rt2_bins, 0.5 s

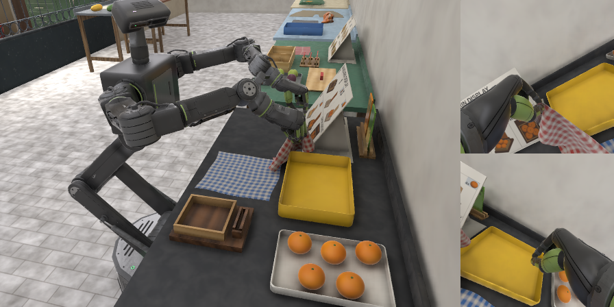R 620 -196 215, 25 18 -95, 97 2 25, 0, tips 15 40 124, 17 51 125, 7 44 70, -10 41 63, -21 40 56. L 613 17 205, 31 -16 -94, -95 -3 -31, 0, tips 16 -38 123, 17 -53 124, 6 -45 62, -10 -43 56, -22 -42 51. Base. Camera 688 -1124 711, -25 83 -51, 96 27 -2

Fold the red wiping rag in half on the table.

0 129 128 128 128 128 128 255 128 128 128 128 128 129 128 128 128 128 128 127 128 128 128 129 128 128 128 128 128 255 128 128 128 128 128 128 128 128 128 128 128 128 128 128 128 128 128 128
